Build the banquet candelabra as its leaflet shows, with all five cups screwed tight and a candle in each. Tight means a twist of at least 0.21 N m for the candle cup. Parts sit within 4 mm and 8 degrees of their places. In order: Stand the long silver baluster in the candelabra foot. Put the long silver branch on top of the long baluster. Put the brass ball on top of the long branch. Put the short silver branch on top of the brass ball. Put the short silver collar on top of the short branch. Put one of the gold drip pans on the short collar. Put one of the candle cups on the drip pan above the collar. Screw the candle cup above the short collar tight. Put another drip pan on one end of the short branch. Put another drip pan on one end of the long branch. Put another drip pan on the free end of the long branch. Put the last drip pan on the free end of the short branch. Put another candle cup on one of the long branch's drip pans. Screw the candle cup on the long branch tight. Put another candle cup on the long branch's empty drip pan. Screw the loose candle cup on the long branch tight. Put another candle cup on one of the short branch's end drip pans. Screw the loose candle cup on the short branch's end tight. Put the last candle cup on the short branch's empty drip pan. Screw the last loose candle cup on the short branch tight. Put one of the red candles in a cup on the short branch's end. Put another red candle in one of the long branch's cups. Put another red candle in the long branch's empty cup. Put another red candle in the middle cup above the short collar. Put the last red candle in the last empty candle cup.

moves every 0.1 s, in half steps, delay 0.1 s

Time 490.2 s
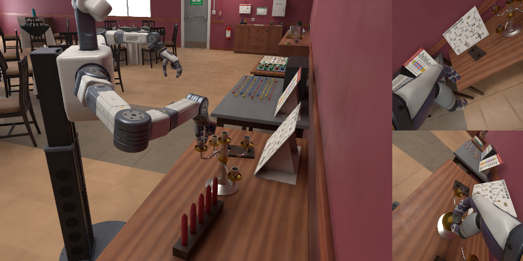C523 R508634528500600500551500586022t515529624i524566625m505565625r490540558l479540553e457582434 L468599675500600500403500524055t515488625i524418625m506418626r490460566l479461559e364553694

R499500502500588500500t502509498i499494499m501497499r500501499l500501499
R501500503500596500500r500501499l500501499
R502500501500602500500t503514496i499492498m500494498
R502500501500606500500r500501499
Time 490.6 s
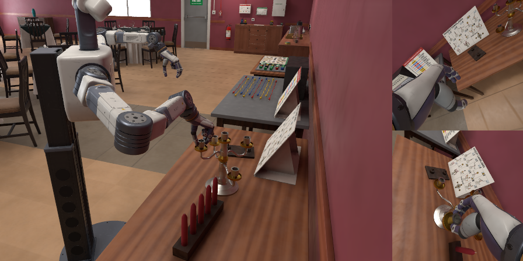C523 R508634528500600501593500537023t515528624i524566626m506565625r490541557l478541551e463587439 L468599675500600500403500524055t515488625i524418625m506418626r490460566l479461559e364553694

R502500501497598501500i499492498m500493498r500502499
R502500501497580501500m500494498e557528569
R502500501497558501500
R502500501497528501500t503514497m500495499
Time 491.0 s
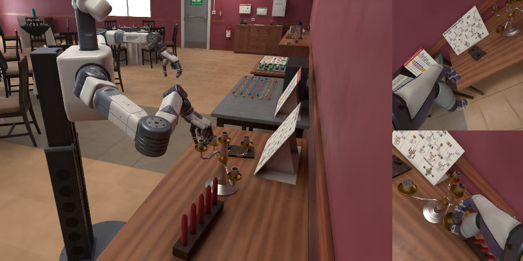C523 R508634528501600501597500475022t515527624i524565625m506564625r490543556l478541551e473593452 L468599675500600500403500524055t515488625i524418625m506418626r490460566l479461559e364552694

Rt503513497i499494498m500496499
R500500500499502502500
Rt504511498i499496499m500497499
Rt503509498
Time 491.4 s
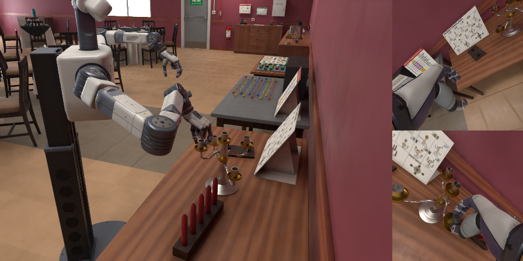C523 R508634528501600500595500467023t515527624i524565625m506565625r490543556l478541551e474593453 L468599675500600500403500524055t515488625i524418625m506418626r490460566l479461559e364552694

R502500501499484502500t501504499i499498499m500499499
R502502501500464500500t499500500i500500499m500501500
R500502500500438500500t500498500i500502500m500503500
R500502500500414500500t500496500i501505500m500505500
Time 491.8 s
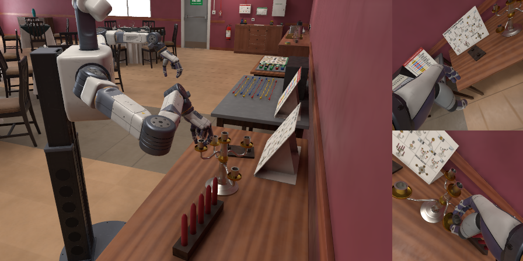C523 R508634528500600500599500484025t515526625i524565625m506566625r490543556l478541551e470591448 L468599675500600500403500524055t515488625i524418625m506418626r490460566l479461559e364552694

R498500499500398500500t500495500i500507501m500506500r500499502l500499502
R499500497500396500500i500505500r500498506l500498505
R499498497502400501500t500499500r500499504l500499504e457456457
R501498498503410499500r500497504
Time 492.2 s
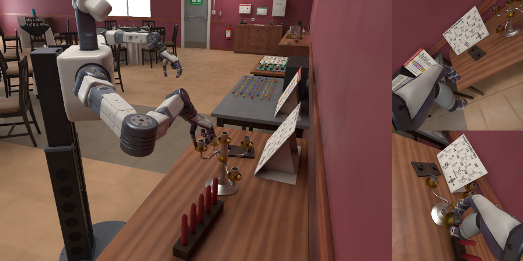C523 R508635528500600499585501552036t515521625i524572625m506572625r490541560l478540554e459584436 L468599675500600500403500524055t515488625i524418625m506418626r490460566l479461559e364553694

R503498499503416499500r500498504l501500502
R502500501502418501500
R503500499502418501500l500500502
R501500498502412501500i499500500r500500502l500500502
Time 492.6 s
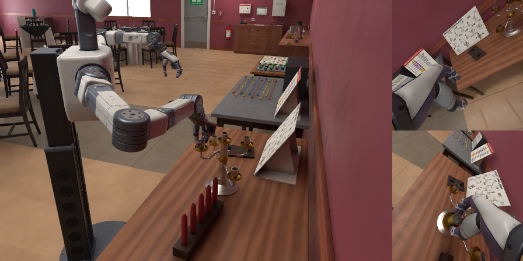C523 R508634528500600499540501592036t515521624i524572625m506572625r490539564l479540557e459581435 L468599675500600500403500524055t515488625i524418625m506418626r490460566l479461559e364553694

R500500500500404500500r500501501
R499500502500400500500r500501501e553514547
R501500503500398500500l500500501
R500502500500396500500r500500501
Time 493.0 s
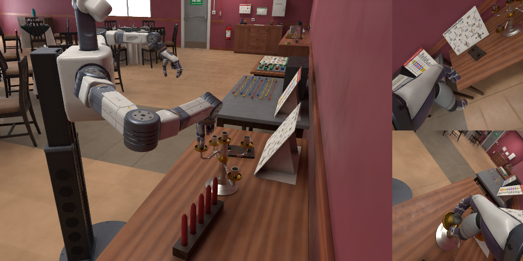C523 R508634528500600500473500596036t515521624i523572625m506572625r490540565l478540559e469584444 L468599675500600500403500524055t515488625i524418625m506418626r490460566l479461559e364553694

R500502500500396500500t500502500m500499500l500499501e564508574
R500500500499406502500t500506500i500496500m500495500
R500498500497428501500
R500500500497470501500t500505500i500496500m500495500
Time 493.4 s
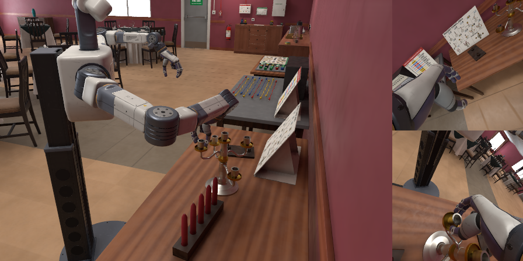C523 R508634528500600501418499557030t515525625i523570625m506570625r490540566l478539560e479586457 L468599675500600500403500524055t515488625i524418625m506418626r490460566l479461559e364553694

R498500499498514499500t500499500i500496500m500496500
R499502497498556499500t500501499i500501500m500499500
R499502497498584499500t501510497i500498499m500497498r500500499l501500499e454490439
R499500497500598500500t502521494i499493498m500492496r500500497l501500497
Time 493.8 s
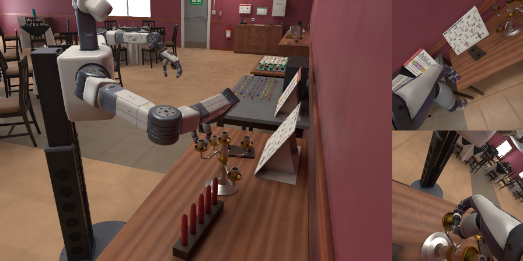C523 R508634528500600500429500570027t515526624i523568625m506566625r490540566l478539560e475585451 L468599675500600500403500524055t515488625i524418625m506418626r490460566l479461559e364553694

R498500499500606500500t503529490i499487497m499487495
R499498502500604500500t504531487i498485495m499484493r500500497l501500497
R499498502501602498500t505531487i498485495r500500497l501501497
R499498502503598499500t504528489i498486496m500486494r500500497
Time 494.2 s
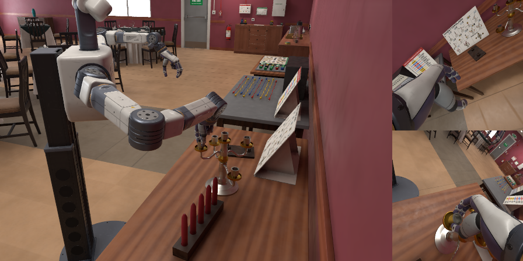C523 R508635528500600499494501600021t514530624i524566625m505565624r490540563l479539556e463583438 L468599675500600500403500524055t515488625i524418625m506418626r490460566l479461559e364553694

R499498502503590499500t504526490i498488496m500487495r500500497l500500498
R499498502501584498500t503523492i498490497m500490496r500500497l500500498
R499498502501584498500t503519494i498491498m500491497l500500498
R501500503500586500500t502517495i499492498r500501498l500501498
